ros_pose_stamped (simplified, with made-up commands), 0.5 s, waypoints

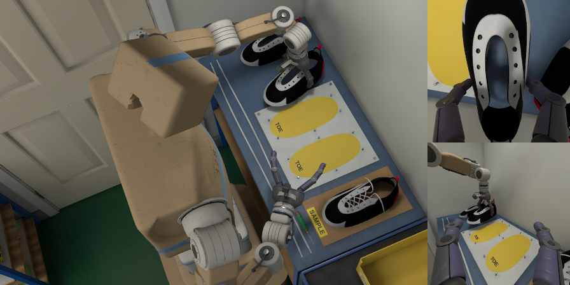R 334 -59 210, 64 77 -6, 77 -64 0, 126, tips 0 -74 146, 0 74 147. L 501 283 78, 5 2 -100, -29 96 1, 94, tips 0 55 147, 0 -55 147. Base. Camera 51 -580 1660, 5 43 -90, 92 -37 -12
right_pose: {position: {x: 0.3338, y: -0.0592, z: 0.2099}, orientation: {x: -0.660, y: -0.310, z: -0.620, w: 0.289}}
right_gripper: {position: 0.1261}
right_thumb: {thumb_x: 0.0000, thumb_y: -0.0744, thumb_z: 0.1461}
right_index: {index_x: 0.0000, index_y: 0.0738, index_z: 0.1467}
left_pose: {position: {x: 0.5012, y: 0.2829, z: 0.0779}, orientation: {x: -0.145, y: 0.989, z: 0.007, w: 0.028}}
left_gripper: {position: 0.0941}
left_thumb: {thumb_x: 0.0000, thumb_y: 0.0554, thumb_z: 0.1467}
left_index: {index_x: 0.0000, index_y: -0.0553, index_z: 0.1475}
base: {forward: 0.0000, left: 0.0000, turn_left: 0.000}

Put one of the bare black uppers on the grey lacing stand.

right_pose: {position: {x: 0.3336, y: -0.0596, z: 0.2101}, orientation: {x: -0.660, y: -0.310, z: -0.620, w: 0.289}}
right_index: {index_x: 0.0000, index_y: 0.0736, index_z: 0.1468}
left_pose: {position: {x: 0.4682, y: 0.2002, z: 0.0795}, orientation: {x: -0.385, y: 0.922, z: 0.010, w: 0.025}}
left_gripper: {position: 0.0793}
left_thumb: {thumb_x: 0.0000, thumb_y: 0.0416, thumb_z: 0.1468}
left_index: {index_x: 0.0000, index_y: -0.0345, index_z: 0.1477}
base: {forward: 0.0001, left: 0.0000, turn_left: 0.000}
